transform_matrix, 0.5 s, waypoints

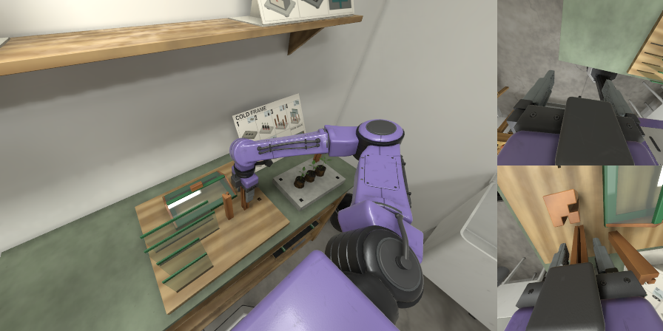R 438 -274 128, 0 1 -100, 100 -4 0, 48. L 400 441 380, 0 0 -100, 0 -100 0, 94. Base. Head -37 46. Camera 115 -48 685, 56 -42 -72, -60 -80 0
right matrix: 0.036 0.999 0.003 0.438 0.999 -0.037 0.006 -0.274 0.006 0.002 -1.000 0.128; gripper: 0.048
left matrix: 1.000 0.000 0.000 0.400 0.000 -1.000 0.000 0.441 0.000 0.000 -1.000 0.380; gripper: 0.094
base: 0.000 0.000 0.000
head: -0.644 0.800

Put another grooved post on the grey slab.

right matrix: 0.041 0.999 0.002 0.438 0.999 -0.041 0.006 -0.274 0.006 0.002 -1.000 0.143; gripper: 0.000
